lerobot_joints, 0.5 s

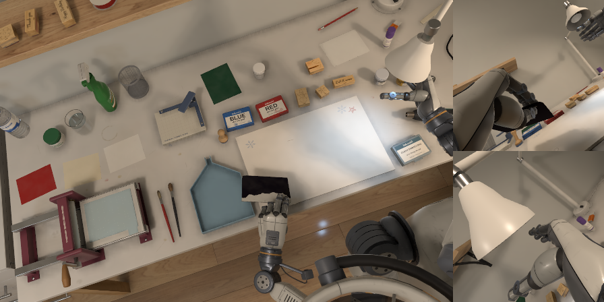R joints -12 14 -17 134 -21 -26 120, 449 -76 271, 67 74 9, 74 -67 3, 96, tips 15 -12 123, 21 106 124, 4 106 125, -13 107 122, -28 104 102. L joints -43 10 41 103 142 -68 -110, 272 292 113, 80 -41 -44, -40 19 -90, 0, tips 15 -39 123, 24 -50 125, 7 -52 125, -10 -43 56, -22 -42 50. Torso joints 552. Camera 19 380 1171, 39 1 -92, -30 -94 -14
{"right_j1.pos": -12.0, "right_j2.pos": 14.3, "right_j3.pos": -16.5, "right_j4.pos": 134.1, "right_j5.pos": -21.5, "right_j6.pos": -26.2, "right_j7.pos": 120.4, "right_grip.pos": 100, "right_thumb_x.pos": 14.9, "right_thumb_y.pos": -12.0, "right_thumb_z.pos": 123.1, "right_index_x.pos": 21.1, "right_index_y.pos": 105.6, "right_index_z.pos": 124.2, "right_middle_x.pos": 3.9, "right_middle_y.pos": 106.3, "right_middle_z.pos": 125.3, "right_ring_x.pos": -12.6, "right_ring_y.pos": 106.7, "right_ring_z.pos": 121.6, "right_little_x.pos": -28.1, "right_little_y.pos": 104.4, "right_little_z.pos": 102.2, "left_j1.pos": -42.8, "left_j2.pos": 10.2, "left_j3.pos": 40.8, "left_j4.pos": 102.9, "left_j5.pos": 142.2, "left_j6.pos": -68.4, "left_j7.pos": -110.1, "left_grip.pos": 0, "left_thumb_x.pos": 14.8, "left_thumb_y.pos": -38.9, "left_thumb_z.pos": 123.4, "left_index_x.pos": 23.6, "left_index_y.pos": -49.9, "left_index_z.pos": 125.0, "left_middle_x.pos": 6.6, "left_middle_y.pos": -52.1, "left_middle_z.pos": 124.6, "left_ring_x.pos": -10.1, "left_ring_y.pos": -43.1, "left_ring_z.pos": 55.7, "left_little_x.pos": -22.0, "left_little_y.pos": -41.9, "left_little_z.pos": 50.5, "t1.pos": 552.0}

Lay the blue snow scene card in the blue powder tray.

{"right_j1.pos": -12.0, "right_j2.pos": 14.2, "right_j3.pos": -16.5, "right_j4.pos": 134.1, "right_j5.pos": -21.5, "right_j6.pos": -26.2, "right_j7.pos": 120.4, "right_grip.pos": 100, "right_thumb_x.pos": 14.9, "right_thumb_y.pos": -12.0, "right_thumb_z.pos": 123.1, "right_index_x.pos": 21.1, "right_index_y.pos": 105.6, "right_index_z.pos": 124.3, "right_middle_x.pos": 3.9, "right_middle_y.pos": 106.3, "right_middle_z.pos": 125.3, "right_ring_x.pos": -12.6, "right_ring_y.pos": 106.7, "right_ring_z.pos": 121.6, "right_little_x.pos": -28.1, "right_little_y.pos": 104.3, "right_little_z.pos": 102.2, "left_j1.pos": -35.2, "left_j2.pos": 19.8, "left_j3.pos": 45.3, "left_j4.pos": 91.6, "left_j5.pos": 142.4, "left_j6.pos": -58.5, "left_j7.pos": -106.6, "left_grip.pos": 0, "left_thumb_x.pos": 16.1, "left_thumb_y.pos": -46.5, "left_thumb_z.pos": 121.4, "left_index_x.pos": 21.6, "left_index_y.pos": -44.1, "left_index_z.pos": 122.5, "left_middle_x.pos": 5.8, "left_middle_y.pos": -48.5, "left_middle_z.pos": 122.9, "left_ring_x.pos": -10.2, "left_ring_y.pos": -43.3, "left_ring_z.pos": 55.7, "left_little_x.pos": -21.3, "left_little_y.pos": -41.1, "left_little_z.pos": 51.1, "t1.pos": 552.2}
